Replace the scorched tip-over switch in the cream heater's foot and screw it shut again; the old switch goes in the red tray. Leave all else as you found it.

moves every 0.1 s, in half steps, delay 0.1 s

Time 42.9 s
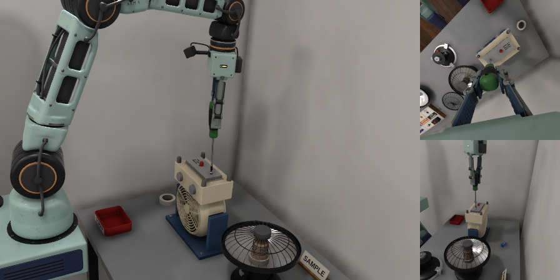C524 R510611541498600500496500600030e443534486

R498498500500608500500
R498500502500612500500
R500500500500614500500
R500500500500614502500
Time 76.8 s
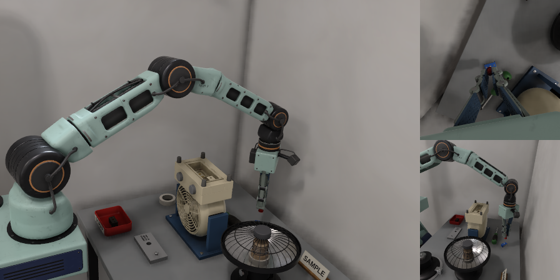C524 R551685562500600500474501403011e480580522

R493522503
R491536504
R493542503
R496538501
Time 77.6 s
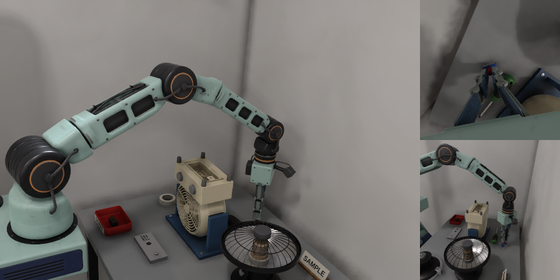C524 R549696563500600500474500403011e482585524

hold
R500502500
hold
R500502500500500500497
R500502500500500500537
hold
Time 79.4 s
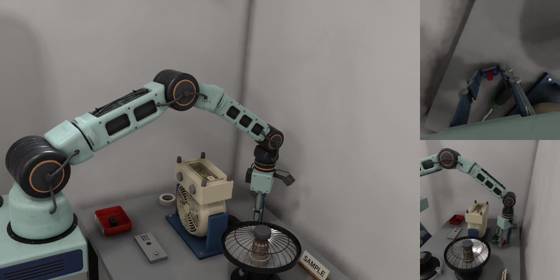C524 R550702563500600500474500403048e483589525

hold
hold
hold
hold
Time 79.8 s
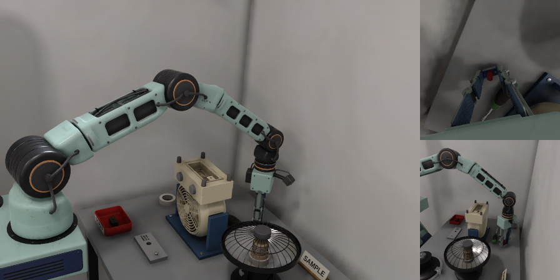C524 R550702563500600500474500403035e483589525

R500492500
R500474500
R500458500
R500454500
R500464500
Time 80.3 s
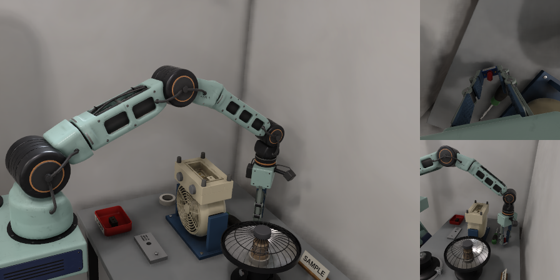C524 R550697563500600501474501403035e482586524

R500482500
hold
hold
R500500500
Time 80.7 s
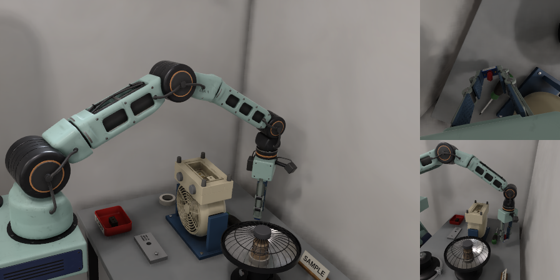C524 R550692563500600500474500403035e481583524

R500498500
R500478500500498500500
R500452500500496500500
R498418500500490500500
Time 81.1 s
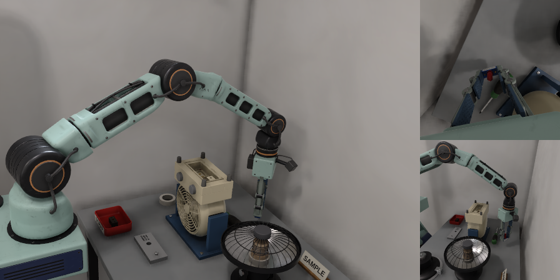C524 R550689563500600500475500403035e481582523

R494394499500486500500
R488380497500484502500
R480380496498482502500
R471382494498478500500
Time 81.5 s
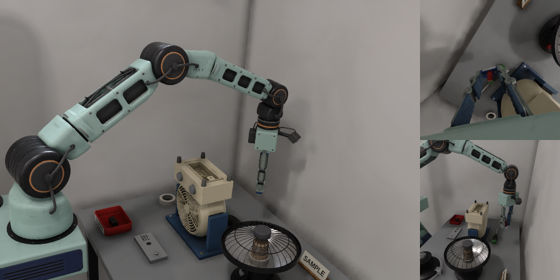C524 R548665562500600501486501401035e476571520

R455390490500474500500
R436402486500468502500
R414424483500462502500
R396454479498458502500
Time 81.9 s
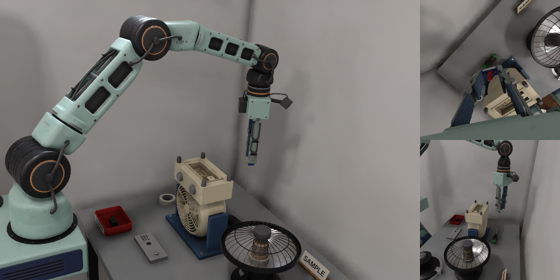C524 R536643560500600501507501400035e466556513

R384480477498458502500
R384498477500460502500
R390504478500462502500
R419516484498472502500
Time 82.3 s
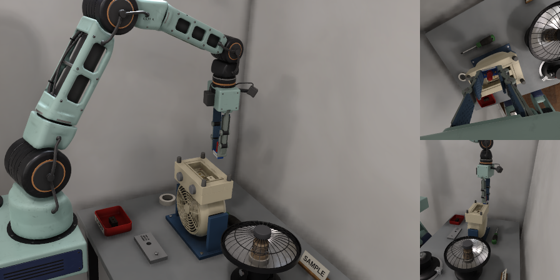C524 R511639555501600501538501408035e449541503

R459530491498484502500
R484526499
hold
R498500500
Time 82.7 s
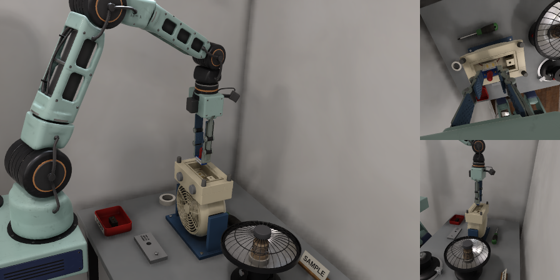C524 R503643553500600500548500412035e443537499

hold
R502502500
R502512500
R504528499
R504536499
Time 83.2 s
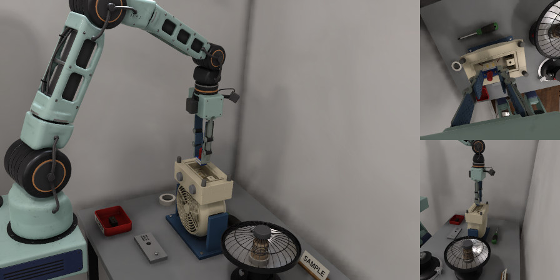C524 R503644553500600500548500412035e444538500

R502536500
R500530500
R498520500
R500516500
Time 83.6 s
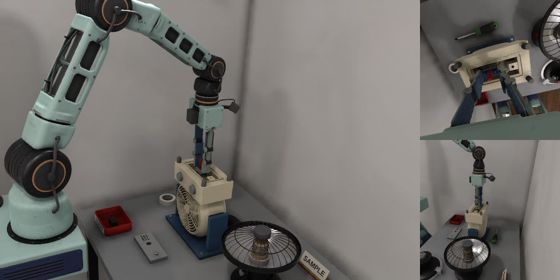C524 R503651553500600500548500412035e446539502

R500512500
R500508500
hold
hold
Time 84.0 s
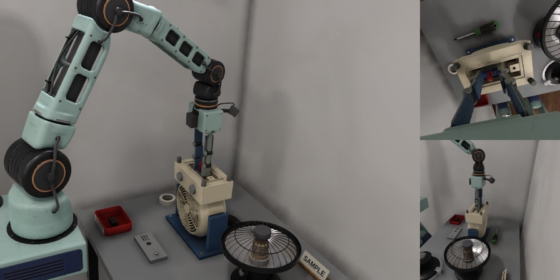C524 R503654553500600500548500412035e447540503

R500500500
hold
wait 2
R500500500500500500513
hold
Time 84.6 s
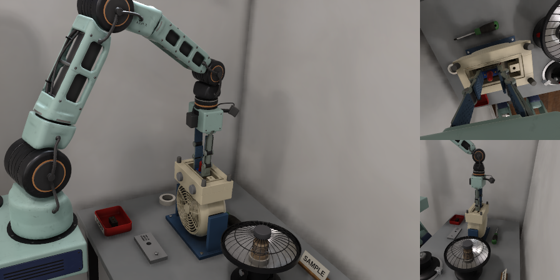C524 R503654553500600500548500412035e447540503

hold
hold
R500496500
R500476500
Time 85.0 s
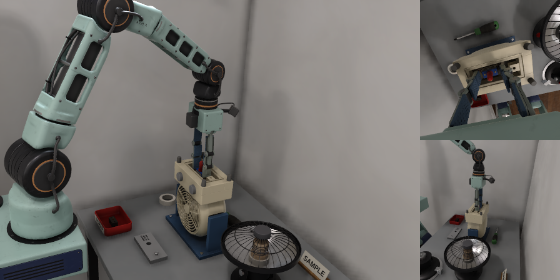C524 R503654553500600500548500412048e447540503

R498454500500502500522
R492434492500510500500
R479432483500524500500
R455458463500552500500
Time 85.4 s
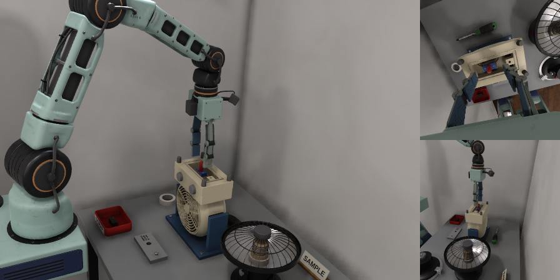C524 R502643552500600500542500409070e443537499

R433492449500576500500
R425504441500588500500
R425512441500590502500
R428532443500592502500
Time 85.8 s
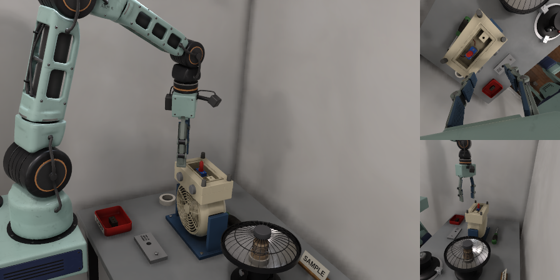C524 R487640541501600501486501401070e430531489

R435556449500586502500
R446586457498576502500
R460606469498564502500
R473614482500546502500
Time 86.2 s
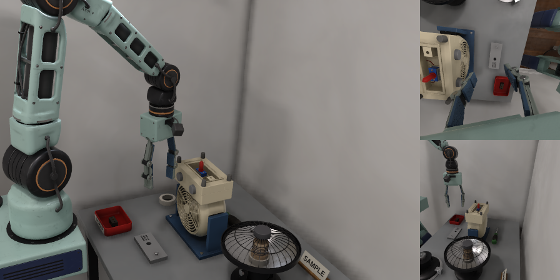C524 R475652531501600500436501423070e424530483

R482618488500536500500
R492618492500528500500
R495610497500522500500
R498582498502514500500
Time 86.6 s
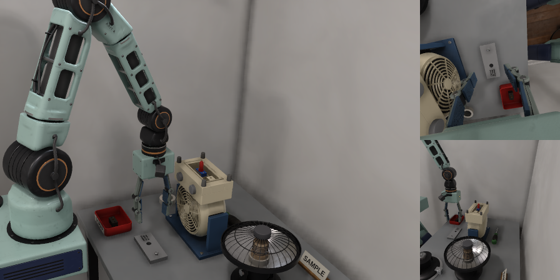C524 R471678528500600500416500446070e436534497

R498550498502506498500
R500520500500502498500
hold
hold
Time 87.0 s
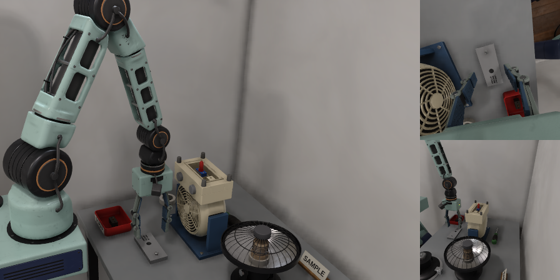C524 R471691528500600500412500452070e444540506

hold
R498522500
R498544500
R500548502
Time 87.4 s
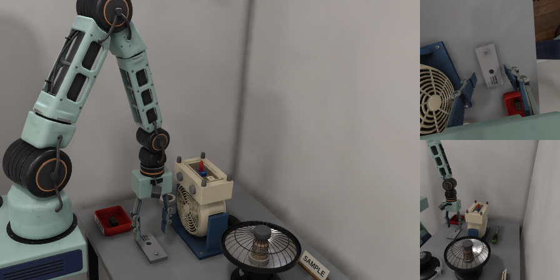C524 R470694528500600500412500452070e445541508

R500540502
R498530500
R500524500
R500512500
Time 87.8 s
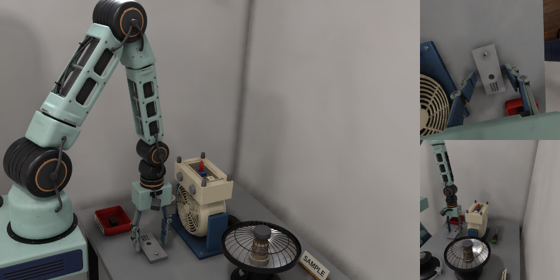C524 R470703528500600500412500452070e452547514

R500502500502500500460
R500500500502500500460
R500500500500500500460
R500500500500500500460
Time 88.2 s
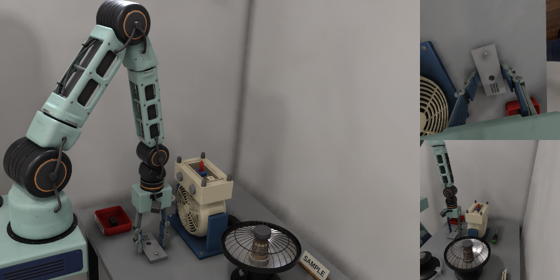C524 R470704528500600500412500452052e454548514

R500500500500500500490
R500500498500500500490
R500498500500500500490
R500484500
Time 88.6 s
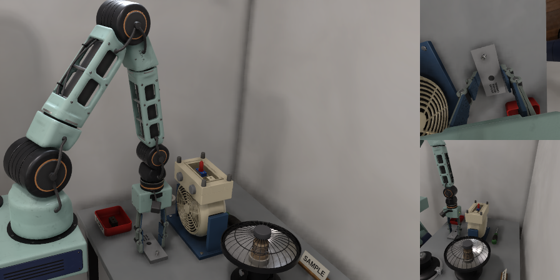C524 R470704528500600500412500452051e454548514

R500468500
R500464500
R500472500
R500484500
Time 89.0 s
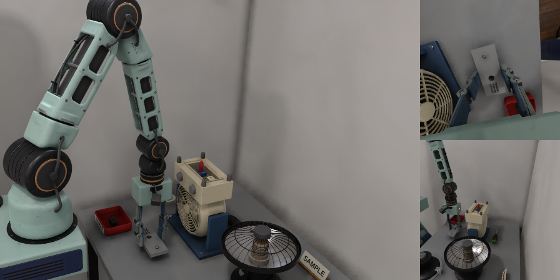C524 R470698528500600501412500452051e449544511

hold
hold
hold
R500476500
R500448500
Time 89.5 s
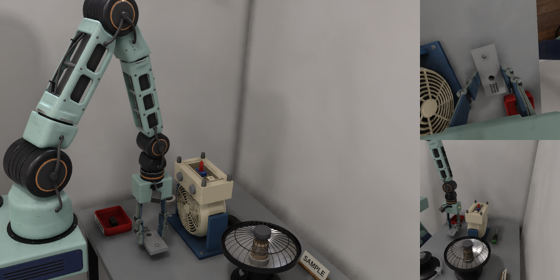C524 R470696528500600500412500452051e448543510

R500416500
R502396500
R505382503
R509380506
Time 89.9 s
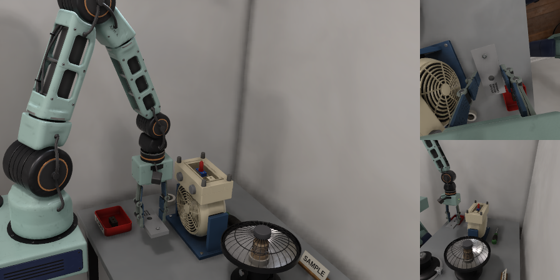C524 R470679528500600501412501452051e435534498

R516382510
R525384516
R538392525
R554402534
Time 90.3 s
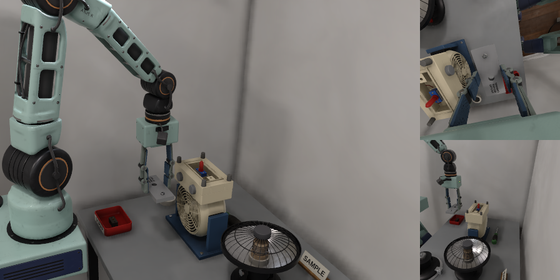C524 R474653530500600501412501452051e423530482

R575432549
R591462561498500500500
R598488565
R595500562
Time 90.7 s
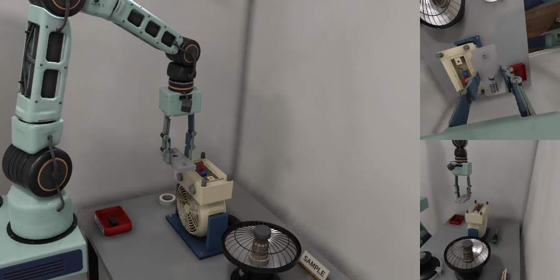C524 R489637540500600500412500452051e428531488

R568514544
R538524525
R516518512
hold
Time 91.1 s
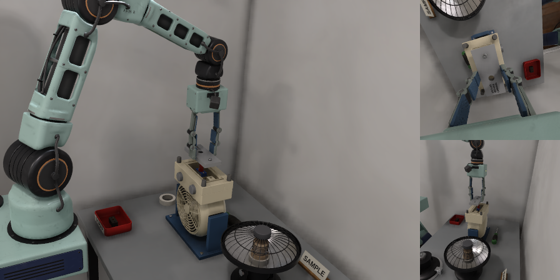C524 R504640550500600499412499452051e440536500

R500500500
hold
hold
R500514500
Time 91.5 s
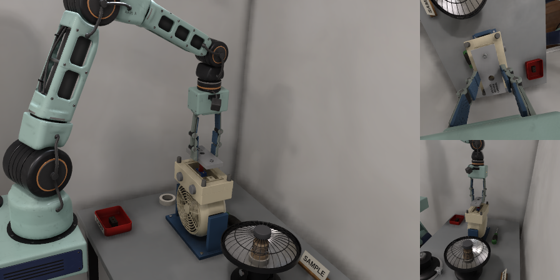C524 R504640550500600500412500452051e440537501

R500526502
R500530502
R500526500
R500522498
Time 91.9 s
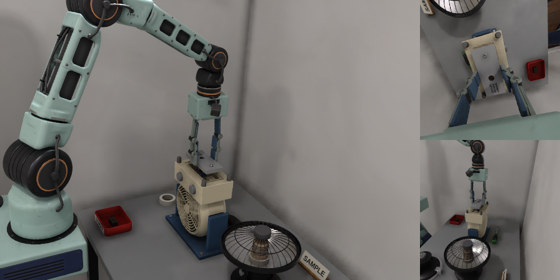C524 R505645551500600500412500452051e441538502

R500518500
R500516500
R500514500
hold
